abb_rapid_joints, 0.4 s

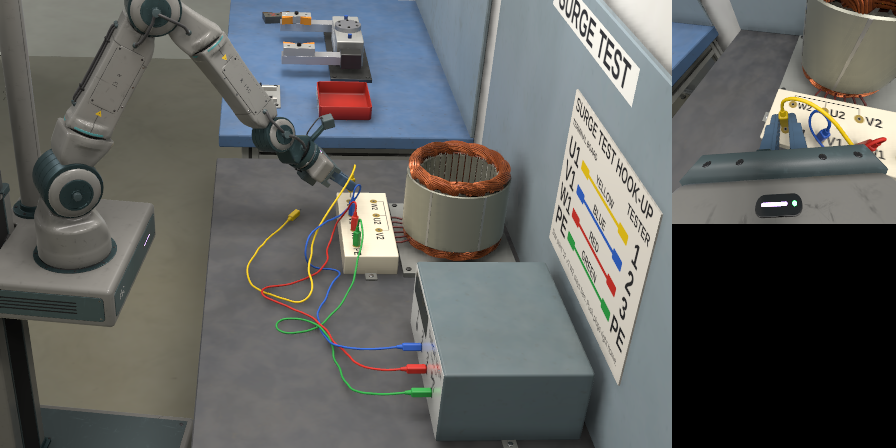R joints -34 24 -15 123 -30 -20 -152, 595 228 92, 68 36 -63, 47 -88 0, 12. Torso joints 480. Base. Camera 676 -1637 1115, -5 85 -52, 100 8 5
MoveAbsJ [-33.7,23.9,-14.7,123.2,-29.7,-19.9,-152.4], vmax, fine, tool0;
g_MoveTo 11.7;
Set_torso [480.5];
Set_base [0.0,0.0,0.0];

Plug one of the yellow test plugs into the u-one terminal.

MoveAbsJ [-34.9,25.3,-16.2,124.0,-27.7,-22.6,-153.8], vmax, fine, tool0;
g_MoveTo 0.0;
